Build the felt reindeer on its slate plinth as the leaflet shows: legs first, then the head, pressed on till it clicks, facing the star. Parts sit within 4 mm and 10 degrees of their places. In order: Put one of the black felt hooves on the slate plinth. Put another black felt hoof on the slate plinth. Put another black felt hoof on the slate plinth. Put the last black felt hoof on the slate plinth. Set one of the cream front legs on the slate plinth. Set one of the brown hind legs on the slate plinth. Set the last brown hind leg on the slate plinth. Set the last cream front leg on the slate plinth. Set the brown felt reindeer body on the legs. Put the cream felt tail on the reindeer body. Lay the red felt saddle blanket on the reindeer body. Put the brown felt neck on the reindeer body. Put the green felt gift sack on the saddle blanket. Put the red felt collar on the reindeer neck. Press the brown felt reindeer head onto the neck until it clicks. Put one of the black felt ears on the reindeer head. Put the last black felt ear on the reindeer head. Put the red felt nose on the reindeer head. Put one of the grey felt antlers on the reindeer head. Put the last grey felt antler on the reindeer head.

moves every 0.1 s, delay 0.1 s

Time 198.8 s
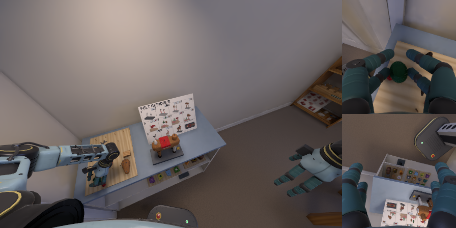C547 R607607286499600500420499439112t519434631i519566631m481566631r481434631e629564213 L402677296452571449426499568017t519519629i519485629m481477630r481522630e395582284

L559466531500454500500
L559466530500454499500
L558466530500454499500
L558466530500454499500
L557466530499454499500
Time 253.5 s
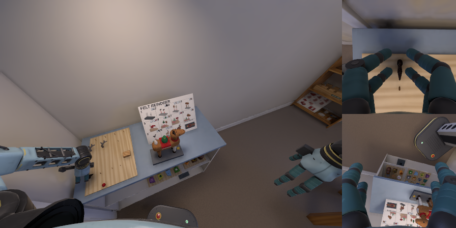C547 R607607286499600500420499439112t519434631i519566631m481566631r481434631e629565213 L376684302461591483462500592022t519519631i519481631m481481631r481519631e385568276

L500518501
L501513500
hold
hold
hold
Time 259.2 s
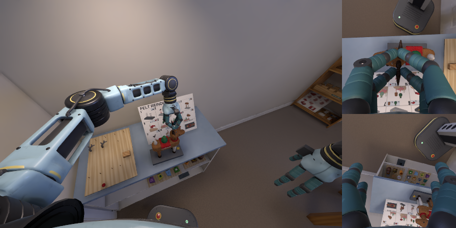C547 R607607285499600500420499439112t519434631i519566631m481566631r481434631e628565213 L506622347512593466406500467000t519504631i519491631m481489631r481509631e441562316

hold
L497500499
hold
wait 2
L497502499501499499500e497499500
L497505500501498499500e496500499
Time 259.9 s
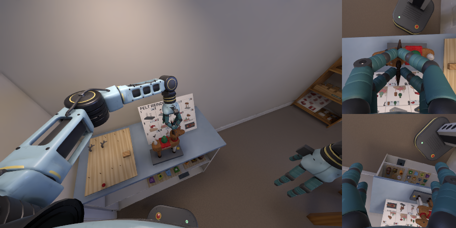C547 R607607285499600500420499439112t519434631i519566631m481566631r481434631e628565212 L505623347512593466406500467000t519504631i519491631m481489631r481509631e441562316

L496508500501498499500e497500500
L497509499
L498509499
L499510499
L499510499
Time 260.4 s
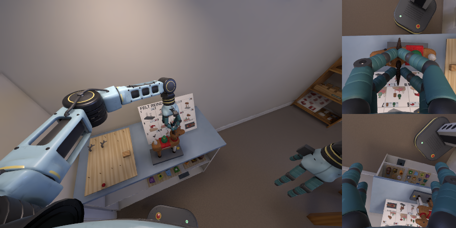C547 R607607285499600500420499439112t519434631i519566631m481566631r481434631e628565213 L505626347513593467406501465000t519504631i519491631m481489631r481509631e440563316

L500511499
hold
hold
L499501499
hold
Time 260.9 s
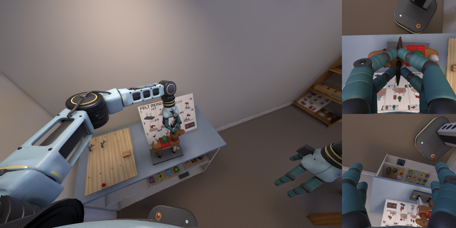C547 R607607285499600500420499439112t519434631i519566631m481566631r481434631e628565213 L505629347513593467406501465000t519504631i519491631m481489631r481509631e441564316

hold
Lt500500499i500502499m500503499r500497499
Lt500505500i500498500m500499499r500502499
Lt500511500i500493500m500496500r500506500
Lt500512500i500491500m500494500r500507500
Li500493501
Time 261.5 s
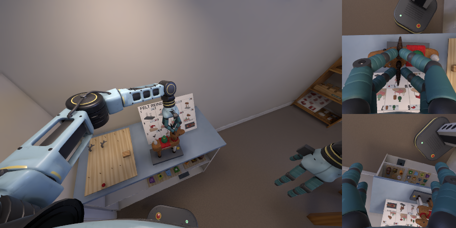C547 R607607285499600500420499439112t519434631i519566631m481566631r481434631e628565213 L505629347513593467406501465008t519512631i519488630m481487631r481512631e440564316

Lt500503500
L498495499
L498488499r500501500
L499481499
L499477499
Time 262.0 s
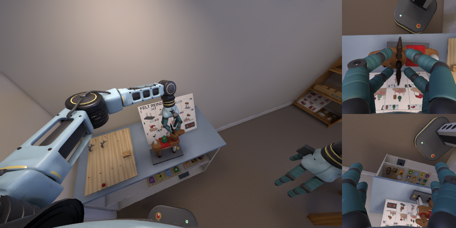C547 R607607285499600500420499439112t519434631i519566631m481566631r481434631e628565213 L505627348513593467406501465018t519517631i519483631m481483631r481517631e440563316

L499480499
L498486499
hold
hold
hold
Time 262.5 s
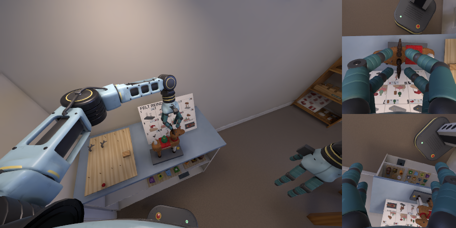C547 R607607285499600500420499439112t519434631i519566631m481566631r481434631e628565213 L505621348513593467406501465018t519517631i519483631m481483631r481517631e439561316

hold
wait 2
L498488498
L495478496
L481475485
L465480473e452489491
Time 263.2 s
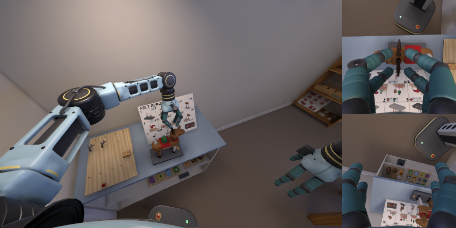C547 R607607285499600500420499439112t519434631i519566631m481566631r481434631e628565212 L504616346513594467406501465018t519517631i519483631m481483631r481517631e437559316

L450488463e438493485
L444494459e436494480
L450498462
L460500469
L476500480
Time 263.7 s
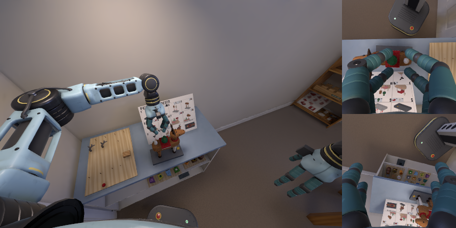C547 R607607285499600500420499439112t519434631i519566631m481566631r481434631e629565213 L486614333514594468406502465018t519517631i519483631m481483631r481517631e415557309

L487500489
hold
hold
hold
hold
B501504500
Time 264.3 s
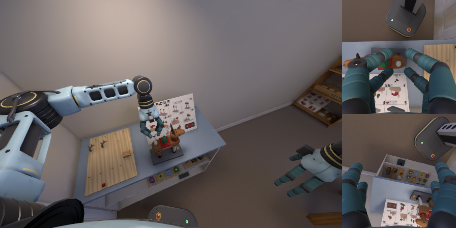C547 R607607285499600500420499439112t519434631i519566631m481566631r481434631e628565213 L483614330513593467406501465018t519517631i519483631m481483631r481517631e411557307

B503516500
B505530499
B506537499
B506532500
B503518500
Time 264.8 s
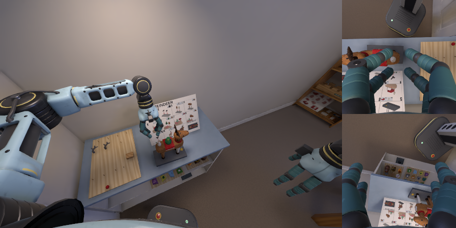C547 R606607286499600500421499439112t519434631i519566631m481566631r481434631e626564214 L482614331513593467406501465018t519517631i519483631m481483631r481517631e408557307

hold
hold
hold
hold
hold
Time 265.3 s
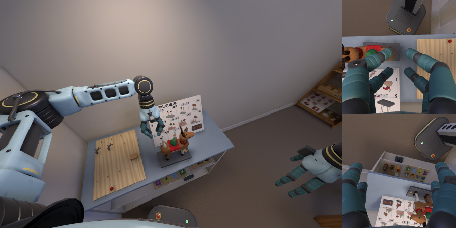C547 R606608285498600500420499439112t519434631i519566631m481566631r481434631e626565213 L482613330513594467406500465018t519517631i519483631m481483631r481517631e409557308

hold
hold
hold
R503500497500500500500
hold
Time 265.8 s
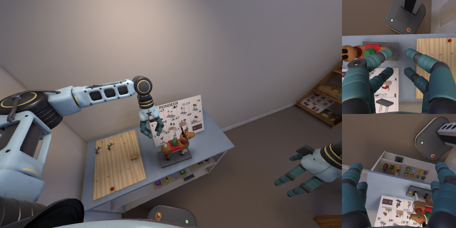C547 R607607285499600500420499439112t519434631i519566631m481566631r481434631e629565212 L483614330513593467406501465018t519517631i519483631m481483631r481517631e411557307

hold
hold
hold
L498489499t500506500i500494499m500494500r500506500
L497481497500501500500
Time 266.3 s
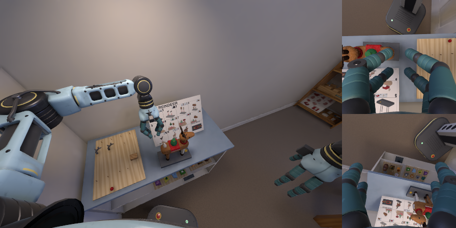C547 R607607285500600500421499439112t519434631i519566631m481566631r481434631e628565213 L483614330513593467406501465018t519517631i519482631m481482631r481517631e411557307

L486489490499506500500i500495500
L474508482497512501500
L463528476496517501500
L458540473495519501500
L457545472495519501500
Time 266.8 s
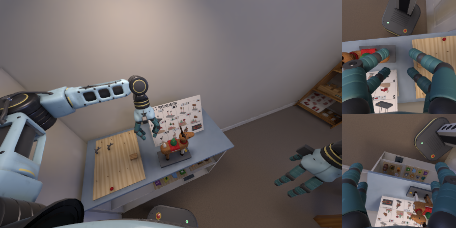C547 R607607285499600500421499439112t519434631i519566631m481566631r481434631e628565213 L475615325508593463403500477030t519523631i519477631m481477631r481523631e405559303

L457547471495519501500
L458547471495519501500e483512484
L458548471495520502500e485510485
L458548471496520502500
L458548471496520502500
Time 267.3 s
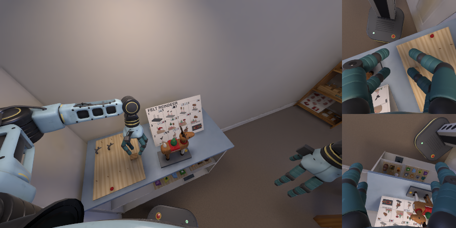C547 R607607285499600500421499439112t519434631i519566631m481566631r481434631e628565213 L458634314497590456400498503030t519523631i519477631m481477631r481523631e398564297

L458547471496519501500
L457547471495519501500
L458547471496519501500
L457548471496520502500
L458548471496520501500
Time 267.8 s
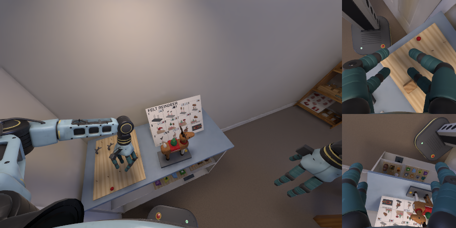C547 R607607285499600500421499439112t519434631i519566631m481566631r481434631e628565213 L442653303484587453404498529030t519523631i519477631m481477631r481523631e394569291

L458547471496520501500
L458547471496519501500
L458547471496519501500e500512495
L458547471496519502500
L461546473496519501500
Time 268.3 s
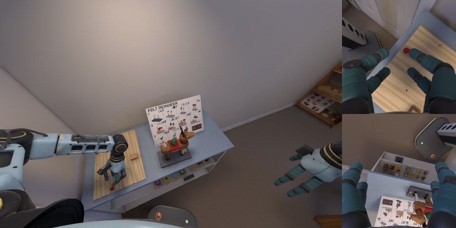C547 R607607285500600500421499439112t519434631i519566631m481566631r481434631e629565213 L424674291469583454417500555030t519523631i519477631m481477631r481523631e394574288

L470542479498514501500
L482535487499509500500
L492523493
L497512497
hold
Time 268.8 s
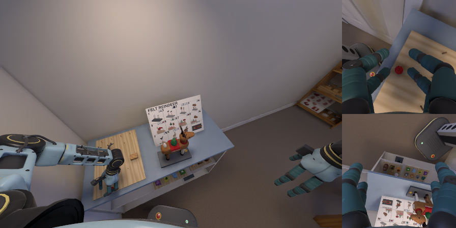C547 R607607285500600500421500439112t519434631i519566631m481566631r481434631e629565213 L416686285463582456424501565030t519523631i519477631m481477631r481523631e396580288

hold
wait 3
L500500500
L501500500
hold
hold
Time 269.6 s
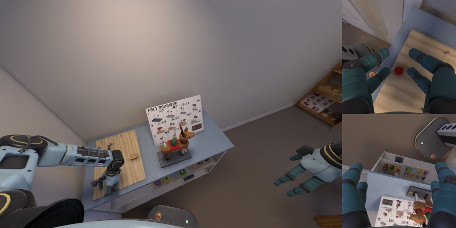C547 R607607285500600500421499439112t519434631i519566631m481566631r481434631e629565213 L416687286463582457425500566030t519523631i519477631m481477631r481523631e396580288

hold
L500506499500500501500
L499512499
L499517499
L500517499
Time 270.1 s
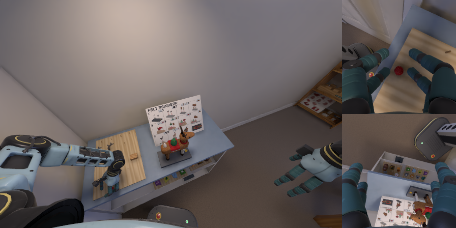C547 R607607285500600500421500439112t519434631i519566631m481566631r481434631e628565213 L416690286462582456424500566030t519523631i519477631m481477631r481523631e398582289

L500512499
L500507499
hold
hold
hold
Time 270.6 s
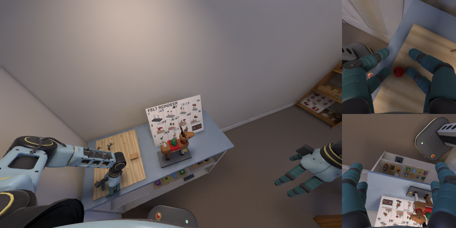C547 R607607285500600500421499439112t519434631i519566631m481566631r481434631e628565213 L416693285462582457425500566030t519523631i519477631m481477631r481523631e400584289

Lt500496500i500505500m500504500r500495500
hold
Lt500496500i500505500m500504500r500495500
Lt500496500i500505500m500504500r500495500
Lt500496500i500505500m500504500r500495500
Lt500496500i500505500m500504500r500495500
